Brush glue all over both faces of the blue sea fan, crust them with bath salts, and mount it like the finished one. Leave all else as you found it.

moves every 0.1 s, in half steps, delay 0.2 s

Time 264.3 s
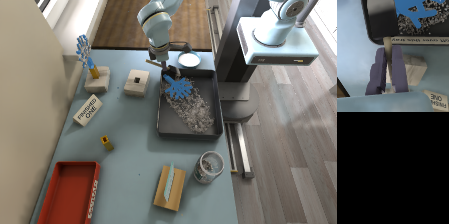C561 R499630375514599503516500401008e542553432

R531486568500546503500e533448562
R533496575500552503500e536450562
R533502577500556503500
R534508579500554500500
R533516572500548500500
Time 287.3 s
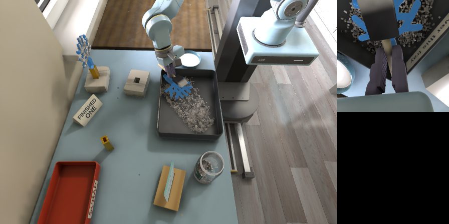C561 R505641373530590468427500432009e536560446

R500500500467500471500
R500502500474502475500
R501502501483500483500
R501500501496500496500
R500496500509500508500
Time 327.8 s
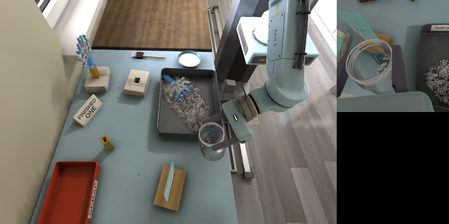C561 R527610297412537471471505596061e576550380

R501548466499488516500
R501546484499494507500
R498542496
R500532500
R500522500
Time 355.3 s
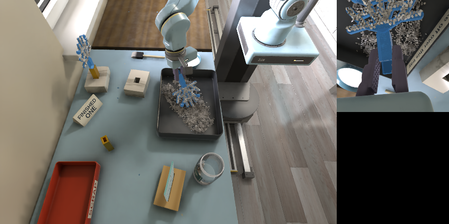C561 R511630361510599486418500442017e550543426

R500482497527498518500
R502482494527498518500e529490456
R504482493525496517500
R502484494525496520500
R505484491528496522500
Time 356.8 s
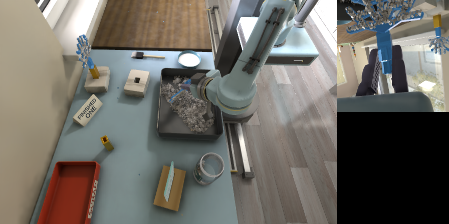C561 R516620343445557561426500433017e580553375

R500500500
hold
hold
R501504499
R503508497
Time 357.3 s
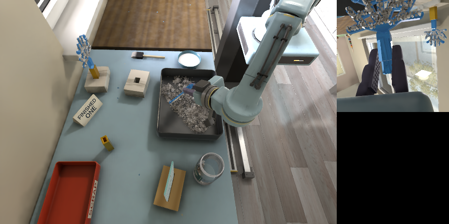C561 R517620341441550564427500432017e582557371

R508512491499500499500
R516516482497500497500
R524518473494500495500
R531520466491500492500
R533520463488500489500
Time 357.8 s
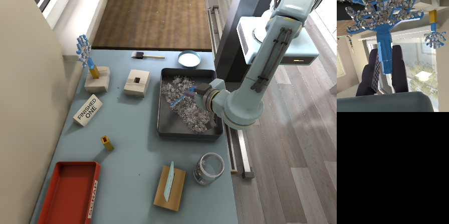C561 R520623338442552563427500432017e583559369

R535522461487500488500
R535524461484500485500
R535528461481500483500
R533530463478500480500
R531536466473500476500
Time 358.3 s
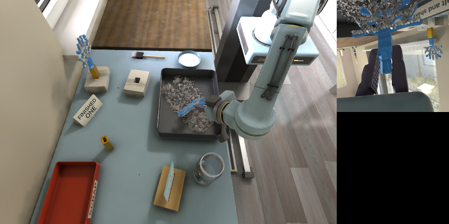C561 R528628328448564557427500432018e584562367

R528538471472500475500
R524540476472500475500
R520540478472500475500e458502527
R516538482472500475500
R512536487472500475500
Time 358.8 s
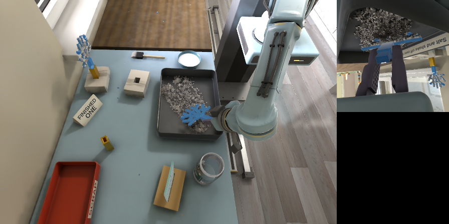C561 R537639319466586537427500432018e576562372

R511534488472500475500
R508530491474500475500
R507526493474500475500
R505522494476500479500
R504518496481500483500
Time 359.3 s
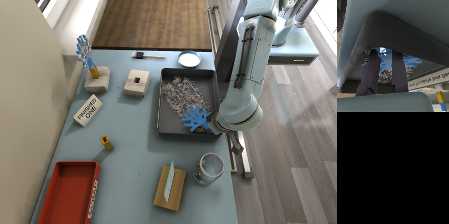C561 R540648316488598514427500432018e564563381

R503514497487500488500
R501510499493500493500
R501506501496500496500
hold
hold
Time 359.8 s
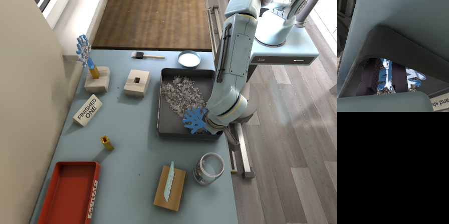C561 R541651315500600501426500432018e559565385

hold
hold
hold
hold
hold
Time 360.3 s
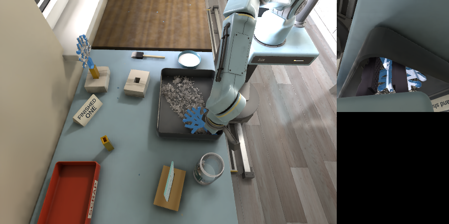C561 R541651315500600500427500432017e558565386

hold
hold
hold
hold
hold
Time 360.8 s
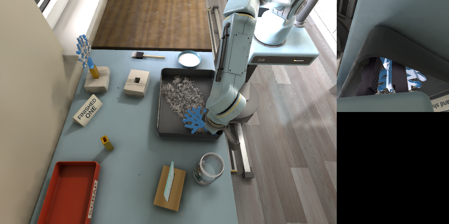C561 R541651315500600500427500432017e558565386

hold
hold
hold
hold
hold
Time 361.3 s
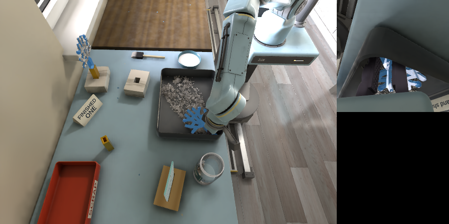C561 R541651315500600500427500432017e558565386

hold
hold
hold
hold
hold
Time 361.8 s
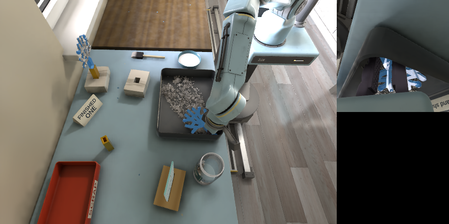C561 R541651315500600500427500432017e558565386

hold
hold
hold
hold
hold
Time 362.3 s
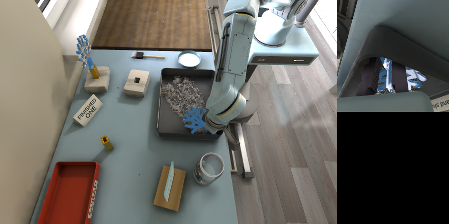C561 R541651315500600500427500432017e558565386

hold
hold
hold
hold
hold
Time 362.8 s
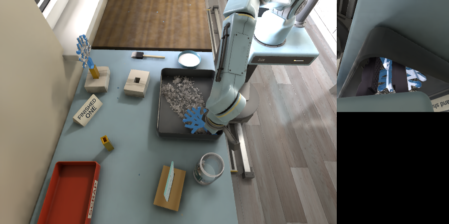C561 R541651315500600500427500432017e558565386

hold
hold
hold
hold
hold
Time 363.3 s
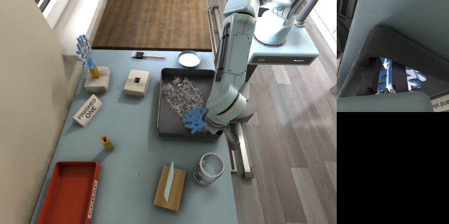C561 R541651315500600500427500432017e558565386

hold
hold
hold
hold
hold
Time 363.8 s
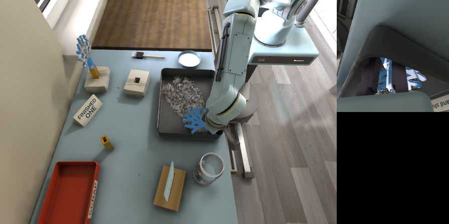C561 R541651315500600500427500432017e558565386

hold
hold
hold
hold
hold
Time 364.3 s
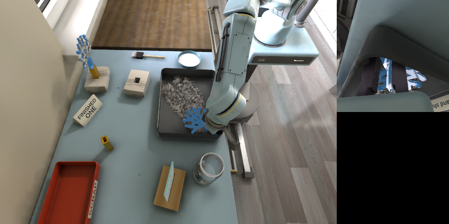C561 R541651315500600500427500432017e558565386

hold
hold
hold
hold
hold
